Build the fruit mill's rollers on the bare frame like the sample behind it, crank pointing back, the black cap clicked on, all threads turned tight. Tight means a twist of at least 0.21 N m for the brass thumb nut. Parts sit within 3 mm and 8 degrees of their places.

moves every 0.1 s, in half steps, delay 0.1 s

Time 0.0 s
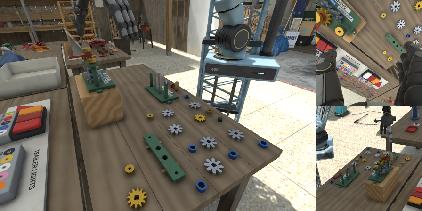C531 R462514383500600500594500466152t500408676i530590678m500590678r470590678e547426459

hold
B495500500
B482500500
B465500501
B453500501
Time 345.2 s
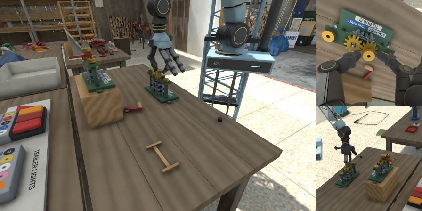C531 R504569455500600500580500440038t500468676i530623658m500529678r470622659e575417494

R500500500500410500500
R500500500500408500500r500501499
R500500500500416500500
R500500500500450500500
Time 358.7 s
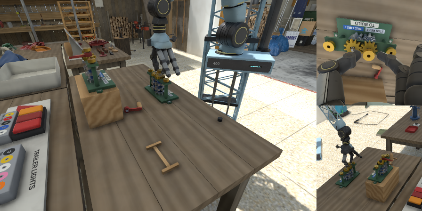C531 R504569455500600500556500417038t500468676i530614666m500529678r470621660e576417493

Ri500505496r500505496
Rt500503500i500510491m500498500r500505496
R500500500500502500500t500505500m500495500
R500500500500504500500t500505500m500495500
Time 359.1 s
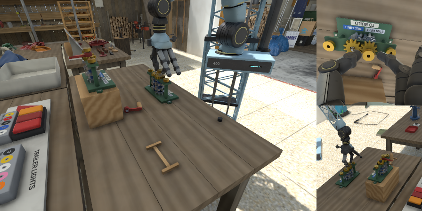C531 R504569455500600500556500417035t500470676i530618663m500528678r470624658e576417493

R500500500500506500500t500505500m500495500
R500500500500506500500t500500499m500495500
R500500500500504500500t500499500m500495500
R500500500500506500500t500508498i500505496m500491497r500501499
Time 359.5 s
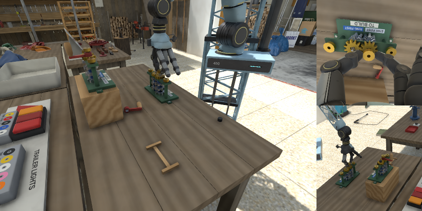C531 R504569455500600500553500415028t500472676i530619662m500523678r470623658e576417492

R500500500500512500500t500520493i500502498m500475489r500498502
R500500500500522500500t500530488i500498502m500461479r500494505
R500498500500550500500t500530486i500493505m500458476r500491507
R500498500500572500500t500530487i500493505m500458477r500491507
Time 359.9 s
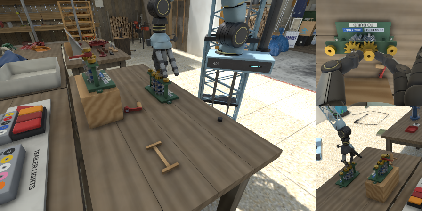C531 R504569455500600500542500409022t500475675i530618663m500521677r470618663e576417492

R500498500500554500500i500493505r500494504
R500498500500522500500i500492505r500497502
Ri500492505
hold
